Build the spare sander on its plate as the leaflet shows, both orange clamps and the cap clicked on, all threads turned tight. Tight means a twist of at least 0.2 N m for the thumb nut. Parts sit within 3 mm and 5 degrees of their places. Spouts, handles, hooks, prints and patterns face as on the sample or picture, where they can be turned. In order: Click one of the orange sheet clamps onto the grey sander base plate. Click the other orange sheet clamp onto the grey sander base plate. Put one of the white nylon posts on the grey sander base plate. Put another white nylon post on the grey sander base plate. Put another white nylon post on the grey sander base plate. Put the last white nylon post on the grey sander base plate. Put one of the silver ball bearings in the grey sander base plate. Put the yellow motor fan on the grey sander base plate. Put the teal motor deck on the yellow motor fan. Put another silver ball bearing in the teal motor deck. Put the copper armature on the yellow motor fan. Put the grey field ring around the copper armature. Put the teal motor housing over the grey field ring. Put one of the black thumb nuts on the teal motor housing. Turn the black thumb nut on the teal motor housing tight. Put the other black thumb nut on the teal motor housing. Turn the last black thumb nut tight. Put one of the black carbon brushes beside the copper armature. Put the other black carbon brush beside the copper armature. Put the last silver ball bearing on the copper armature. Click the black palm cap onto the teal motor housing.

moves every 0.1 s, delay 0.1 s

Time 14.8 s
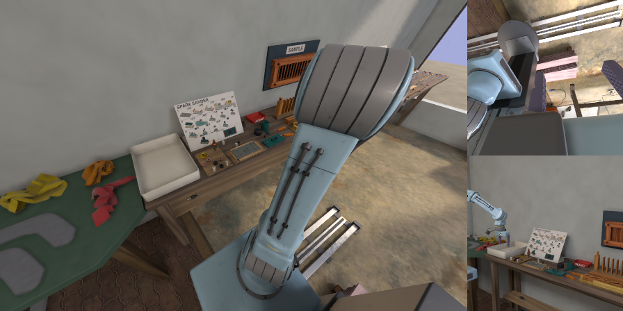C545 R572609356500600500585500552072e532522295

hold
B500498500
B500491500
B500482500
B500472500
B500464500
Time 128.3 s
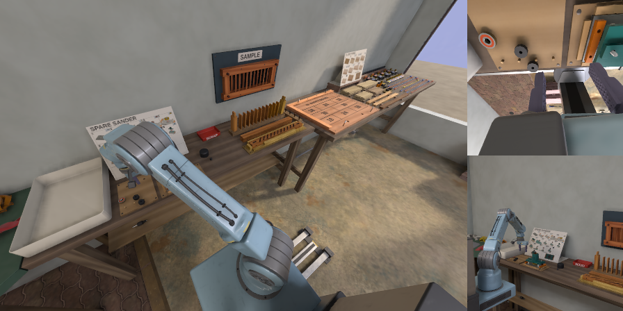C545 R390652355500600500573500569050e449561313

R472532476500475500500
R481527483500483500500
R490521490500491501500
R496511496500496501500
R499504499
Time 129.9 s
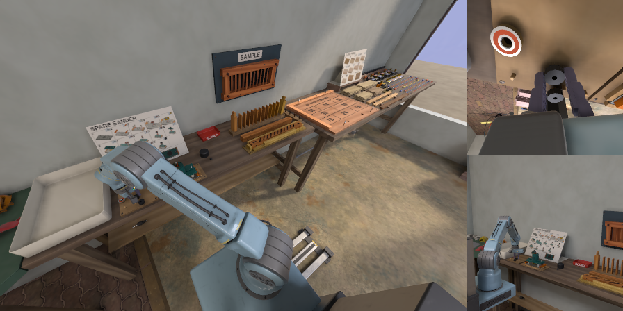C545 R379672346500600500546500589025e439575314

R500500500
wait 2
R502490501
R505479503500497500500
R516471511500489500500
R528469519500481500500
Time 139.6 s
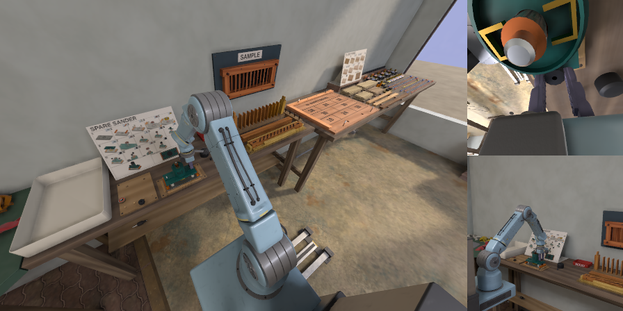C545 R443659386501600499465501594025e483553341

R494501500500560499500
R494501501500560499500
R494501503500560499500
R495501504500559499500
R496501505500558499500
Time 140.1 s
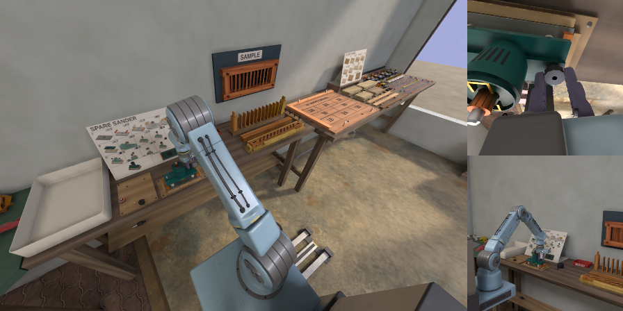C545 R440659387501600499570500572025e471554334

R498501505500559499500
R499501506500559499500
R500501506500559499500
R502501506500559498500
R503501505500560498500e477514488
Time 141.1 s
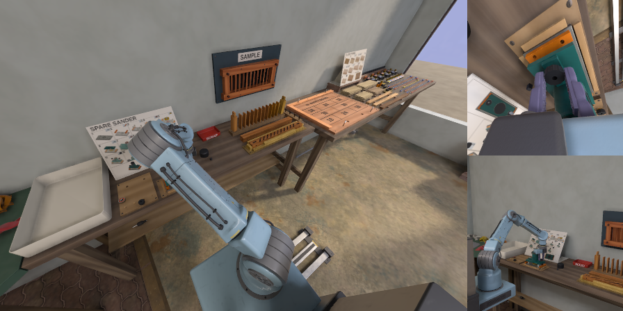C545 R442659392500600500513500401025e450566322

R503501499500535499500
R502501499500519499500
hold
hold
R500500500499500500510
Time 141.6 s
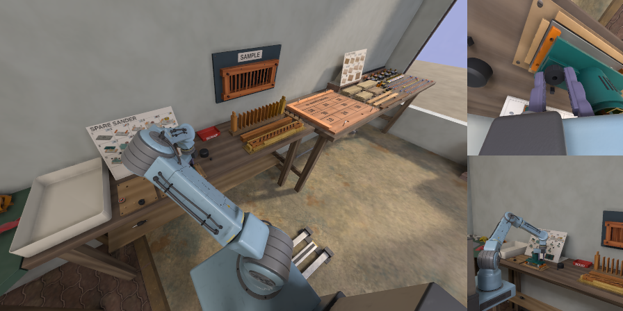C545 R443659392501600500469500405025e445570319

R500500501499500500509
hold
hold
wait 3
R498500501500486500500
R497500502500471500500
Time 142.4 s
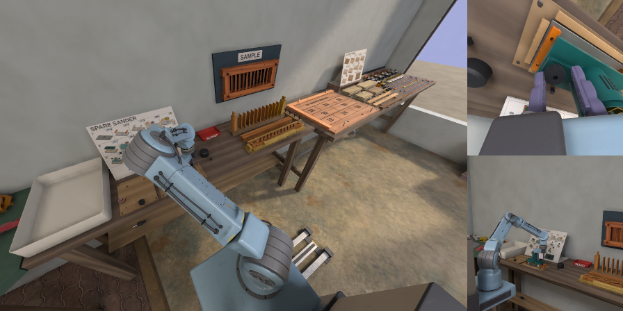C545 R443659392501600499469499405034e445570320

R495500501500457501500
R493500499500447501500
R493500498500441501500
R494500496500440500500
R494499495500440500500
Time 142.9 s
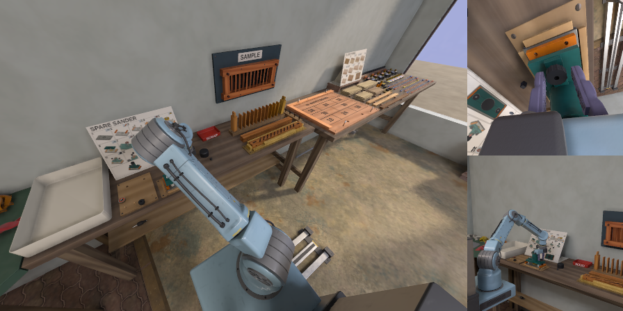C545 R440659392501600499550499413034e453564324

R495499493499441501500e516490507
R498500493499440501500e517490508
R500500492500441500500
R501500493500441500500
R502500493500441500500
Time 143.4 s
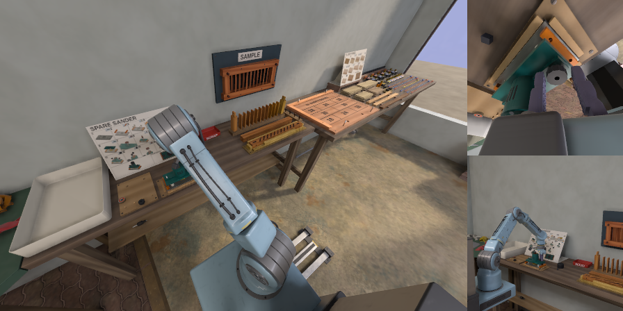C545 R439659388501600500600499508034e462558329

R504500494499441501500
R506499494499440501500
R507500496500441501500
R507500498500441501500
R508500500500442500500
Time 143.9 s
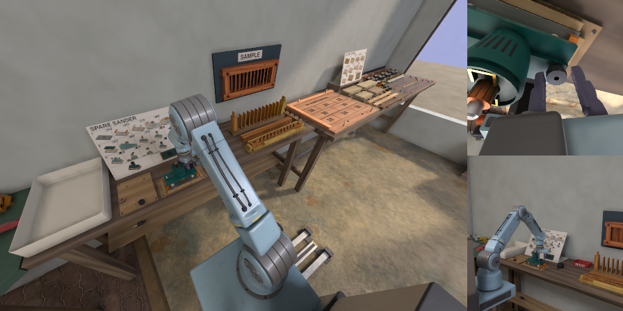C545 R441659385501600499536500593034e474553335

R508500501500441500500
R507500502500440501500
R507500504499442501500
R505500505499451500500
R502500505500465500487
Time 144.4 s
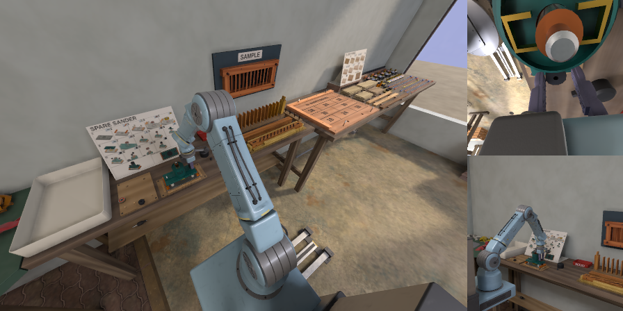C545 R445659386501600499433501574034e486553343

R499500503500482501500
R499500501500497500500
R498500499500513500500
R497501498500527500492e488497491
R496501497500542500500
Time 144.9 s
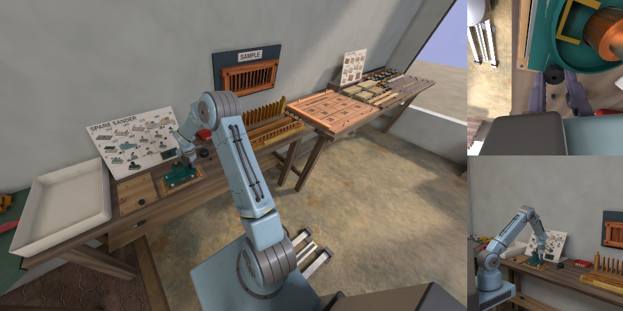C545 R445659387501600499417501555025e488554345

R495501497500555499500
R494501497500560499504
R493501498500559499500
R493501500500559499500
R493501501500561499500
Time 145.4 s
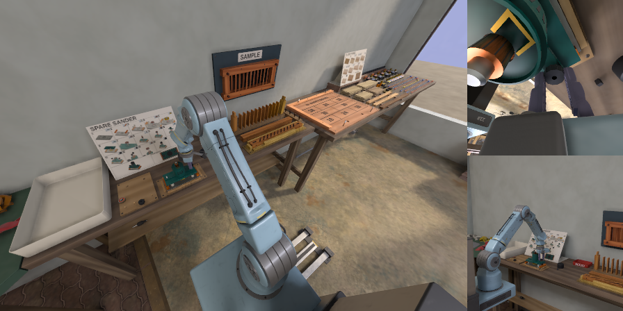C545 R443659386500600499497501600024e478553338

R494501502500559499500
R495501504500559499500
R496501505500559499500
R497501505500560499500
R498501506500559499500e477510488
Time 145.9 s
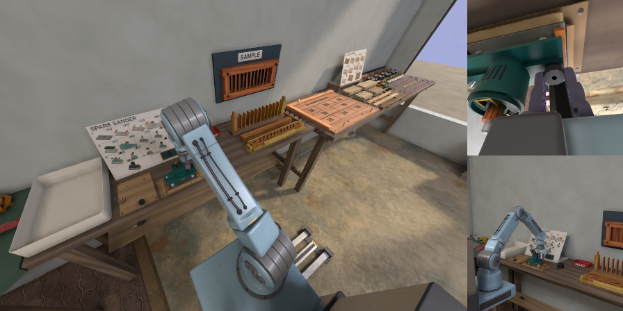C545 R440659387501600499590500544024e467556331

R500501506501560499500e476512487
R501501506501559499500
R503501505500560499500
R504501505500560499500
R505501504500558498500
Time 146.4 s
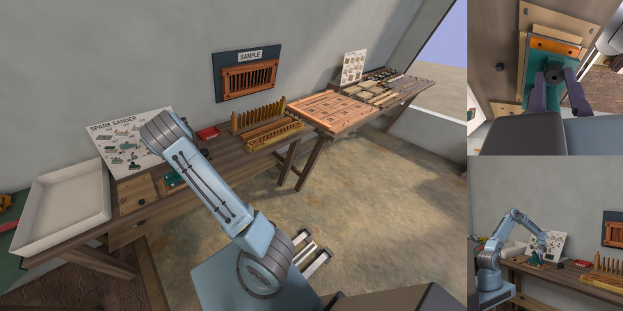C545 R440658391500600500579500438024e456561325

R506501502500559498500
R506501501500558499500
R505501500500549499500
R504501500500536499510
R502501500500519500500
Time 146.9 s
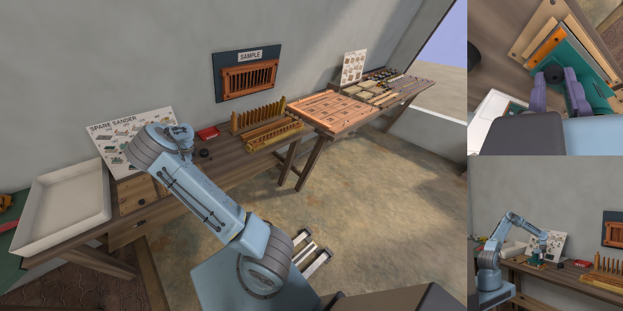C545 R443658392501600499486500401024e447568320

R501500501500506500500
hold
hold
hold
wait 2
R499500501500487500500
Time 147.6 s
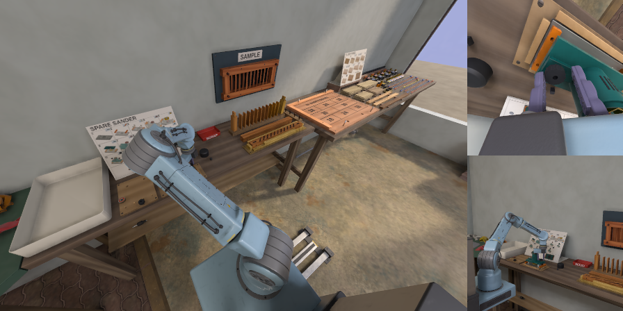C545 R443658392501600499469500405035e445570320

R497500502500471500500
R495500501499457501500e511491508
R493500499499446501500
R493500498500442501500
R493500496500441501500
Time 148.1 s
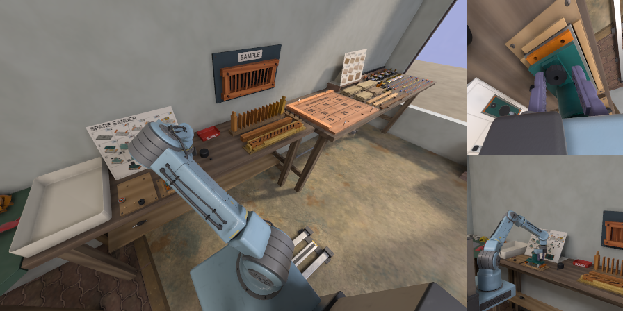C545 R441659392501600499529499404035e450566323

R494500494500440500500
R496500493500440500500
R498499493499440500500
R499499493499440501500
R501500492500440501500
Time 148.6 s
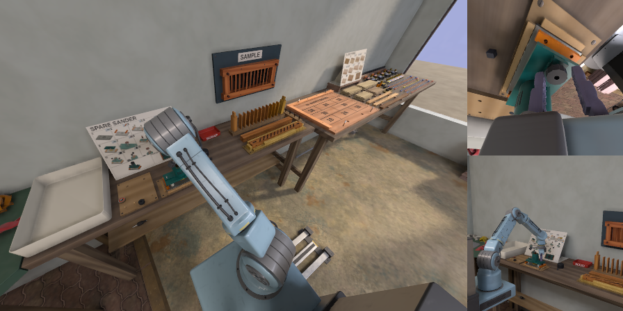C545 R439659389501600499599499484035e460559328

R503500493500441501500
R504500494500441500500
R506500495500440500500
R507500495500441500500
R507500498499441501500
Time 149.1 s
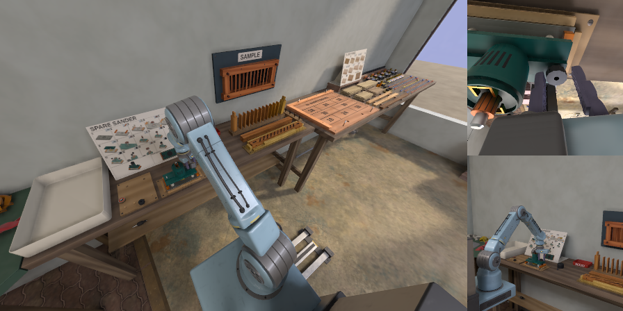C545 R440659386501600500556500583035e472554334

R508500500499440501500e520498512
R508500501500440501500e520499512
R507500502500441500500e521500513
R507500504500443500500e520502515
R504500505500453501500e516503513
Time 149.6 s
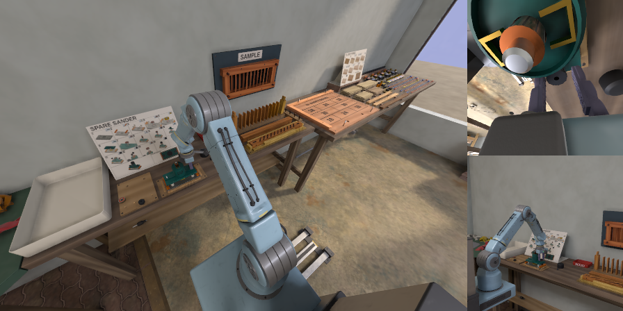C545 R444659385501600500450501586035e483553341

R501500504499464501487
R500500503500481500500
R499500502500496500500
R498500499500513500500
R498500498500528500495
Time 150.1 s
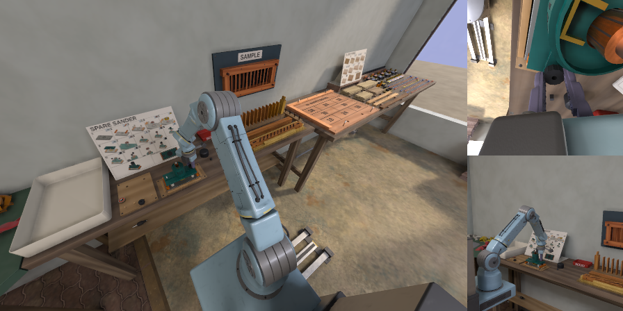C545 R445659387501600499413501549024e488554345

R496500497500542500500
R495500496500554500500
R494500497500559499500
R493500498500560499500
R493500500500561499500
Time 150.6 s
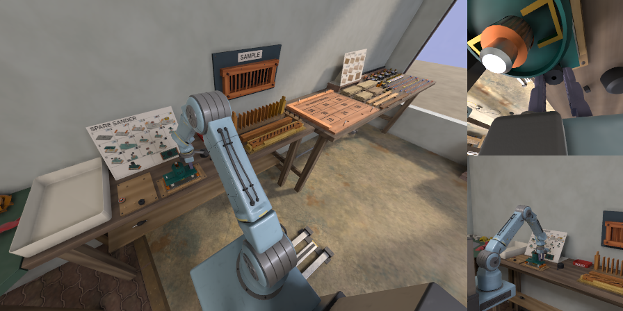C545 R443659386500600499475501597023e481553340

R493500501500560499500
R493501502500560499500
R494501503500560499500
R495501504500559499500e475508486
R497501505500559499500
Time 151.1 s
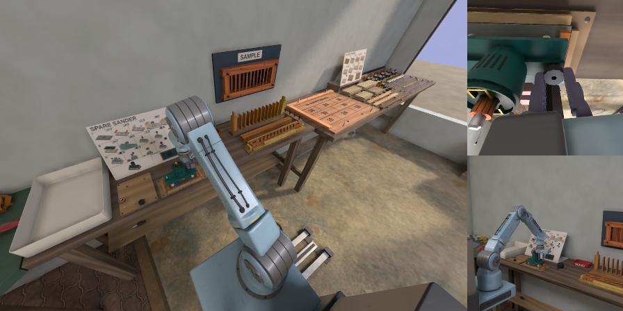C545 R440659387500600499578500563023e470555333

R498501506500560498500
R499501506500559498500
R501501506500559499500
R502501506500561499500
R504501505500559499500
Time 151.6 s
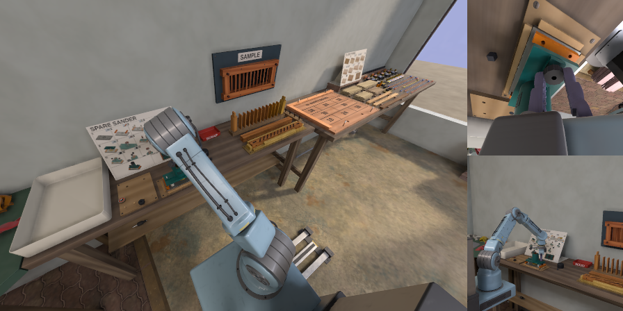C545 R440659390500600499590499457023e458560327

R505501504500558499500
R506501502500560499500
R506501501500557499500e480517488
R506501500500549499500
R504500500499535499511
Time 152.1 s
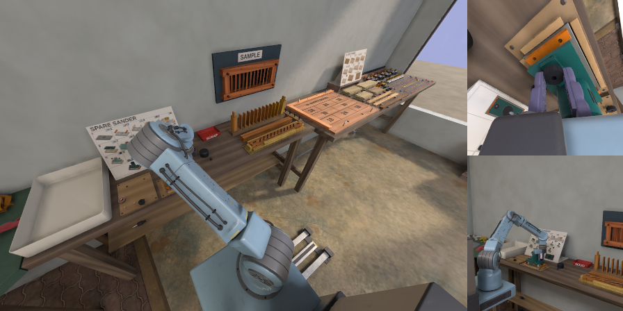C545 R442659392500600500502500400023e448567321

R503500500499519499500
R502500501500507499500
hold
hold
R500500500500499500500
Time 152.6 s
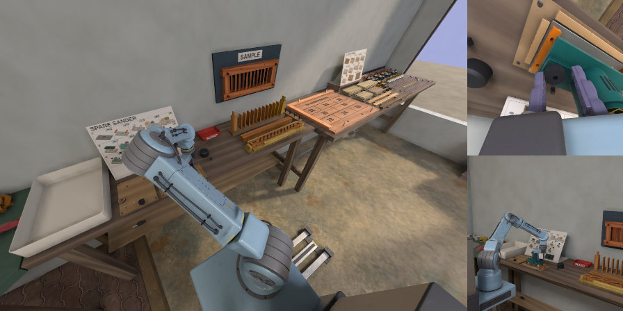C545 R443659392501600499469500405035e445570320

hold
hold
R499500501500487500500
R497500502500471500500
R494500501499457501500
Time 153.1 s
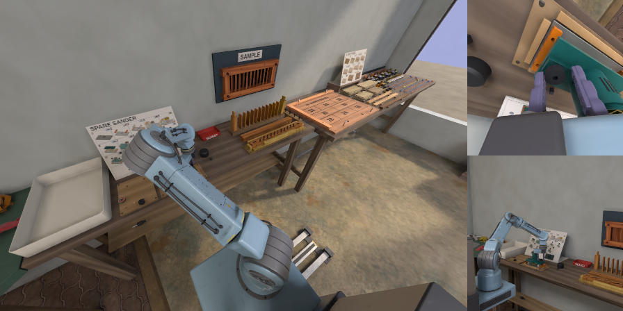C545 R443659392501600499477500403035e446570320

R492500499499446501500
R493500498500441501500
R494500496500441501500
R495499494500440500500
R496499493500441500500
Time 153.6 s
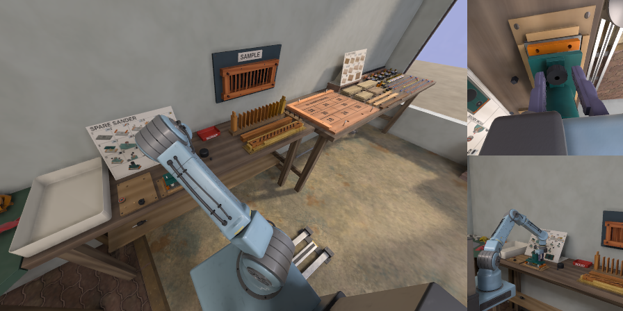C545 R440659391501600499568499427035e455563326

R497500493499441501500
R499500493499441501500
R501500493500441500500e516490507
R503500492500440500500e517491507
R504500494500441501500e520492510
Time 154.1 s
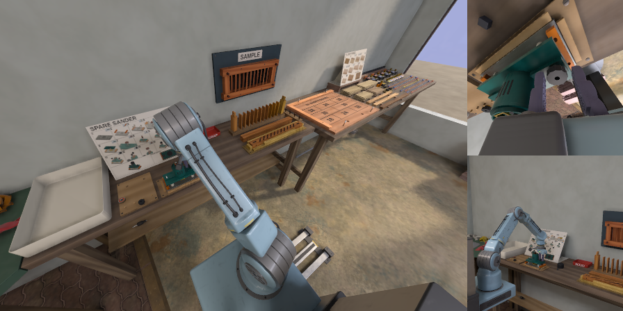C545 R439659388501600499596499529035e465557330

R506499495500441501500
R507500496500440500500
R507500498500440500500
R508500500499440501500
R508500501499441501500
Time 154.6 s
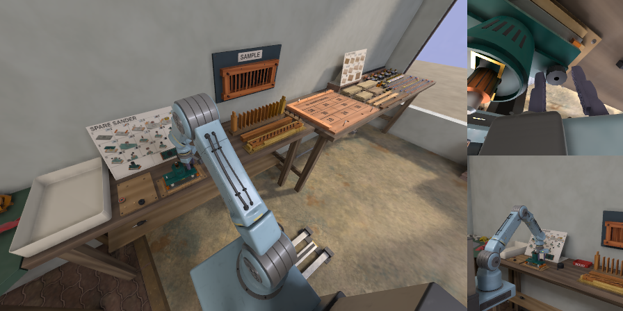C545 R442659385501600500515500599035e476553336

R507500503500440500500
R506500503500443500500
R505500504499453501500
R503500505499465501487
R500500503500481500500
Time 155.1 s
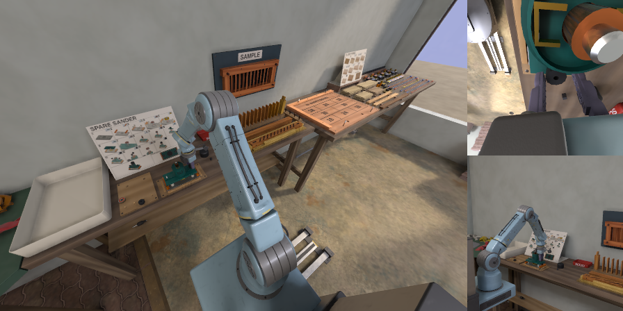C545 R445659386501600499422501562035e487554344

R498500501500496500500
R498501499500513500492
R497501498500528500500
R496501497500544500500
R494501496500554499504
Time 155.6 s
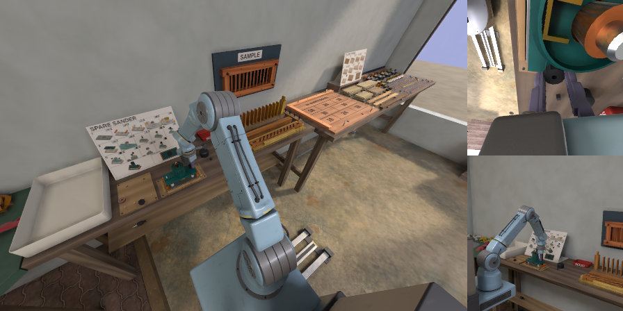C545 R445659387501600499424501565025e487554344

R493501497500560499500e475498483
R492501498500561499500
R492501500500562499500
R493501501500560499500
R493501503501560499500
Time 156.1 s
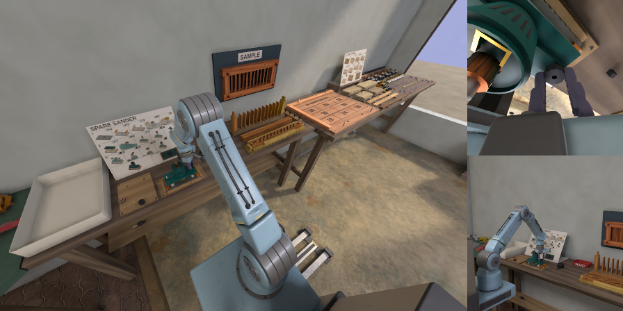C545 R442659386501600499520501598025e476554337

R494501504501561499500
R495501505501562499500
R497501506500560499500
R498501507500561499500
R500501507501560499500
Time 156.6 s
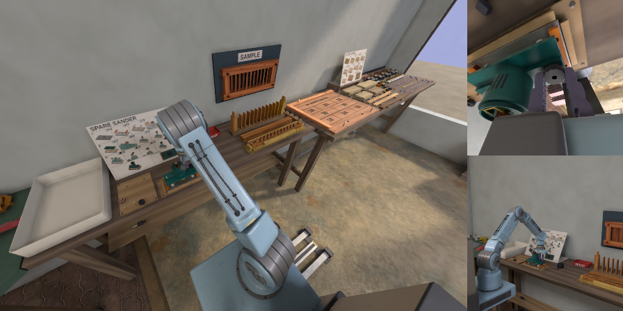C545 R439659388500600499597500524025e465557331

R502501506501560498500
R503501506500559498500e477514488
R504501505500561499500e477516488
R505501504500560499500
R506501503500560499500
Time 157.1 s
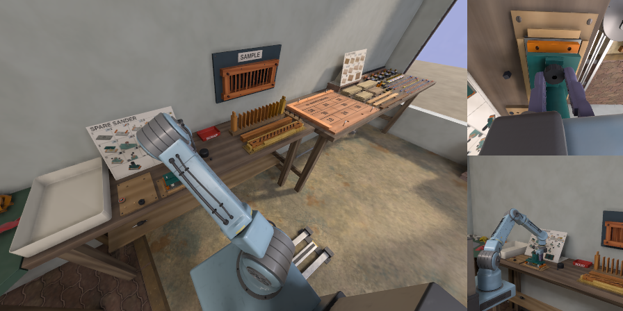C545 R440659391500600500564499423025e454563325

R507501501500558499500
R506501500500548499500
R504501500500536499510
R503501500500520499509
hold
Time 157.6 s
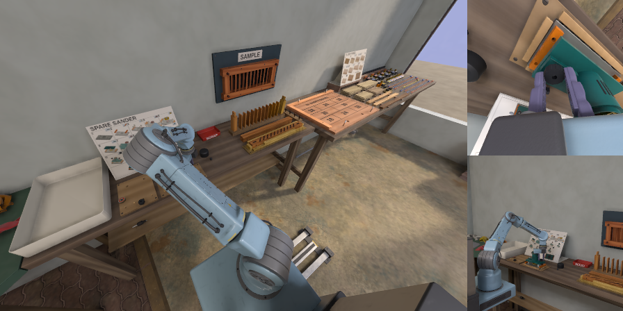C545 R443659392501600500475500403025e446569320

R501500500
R500500501500500500500
hold
R500500500
hold
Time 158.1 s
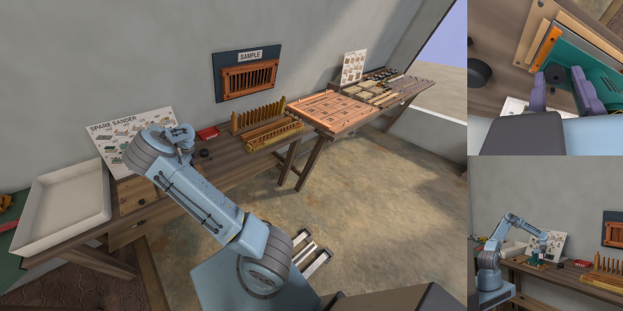C545 R443659392501600500469500405034e445570320

hold
R499500501500488500500
R497500502499475500500
R495499502499461501500
R493500500500450501500
R493500498500444501500
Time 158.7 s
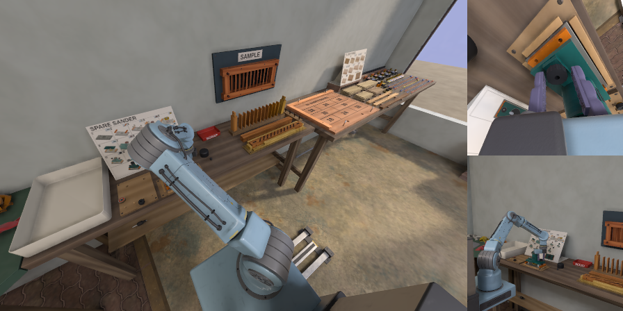C545 R442659392501600499513499401034e448568322

R494500496500444500500
R495499495500444500500
R495500494499444501500e514490507
R497500494499444501500
R498500493500445500500
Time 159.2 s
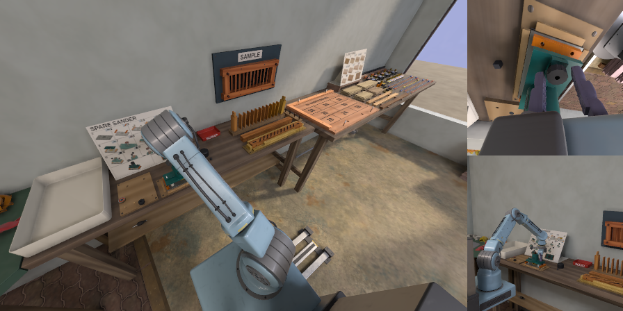C545 R439659390501600499593499463034e457561327

R500499493500445500500
R501500493500444501500
R503500493499444501500
R504499494500445500500
R506500496500445500500
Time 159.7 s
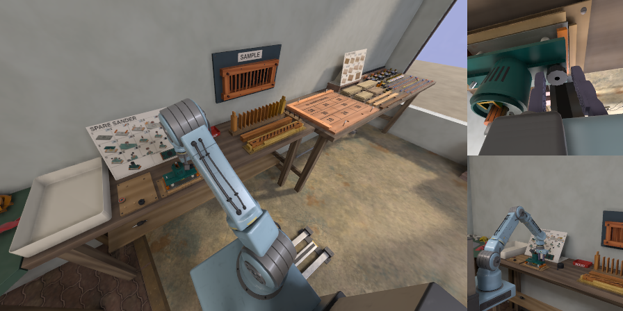C545 R439659386501600499578500562034e467556332

R507500496500444501500
R507500498500444501500
R507500499500446500500
R505500501499455500500
R504500502499468500487
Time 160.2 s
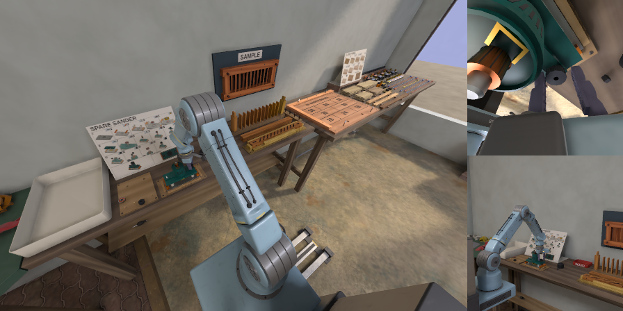C545 R443659385501600500488500599034e478553338

R502500502500484500500
R500500502500496500500
R499500501500511500500
R497501500500525500493
R496501500500539500500
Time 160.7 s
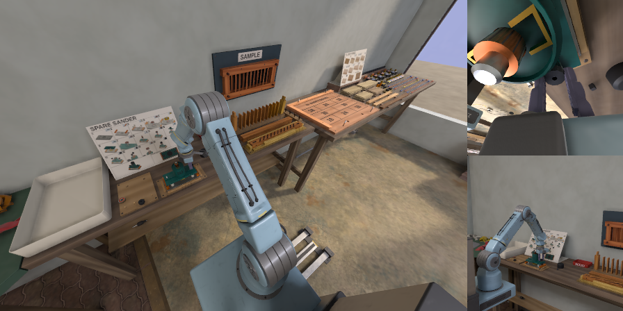C545 R443659386501600499478501598025e481553340

R495501501500550500500
R495501502501555499500e477503486
R495501502501556499500e476504485
R496501503500556499500e478506487
R496501504500555499500
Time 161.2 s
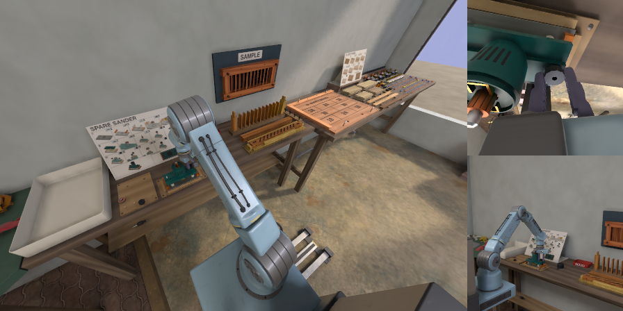C545 R440659386501600499566500575025e472554334

R497501505500556499500
R498501505500555499500
R499501505500556499500
R500501505500556499500
R501501505500555498500
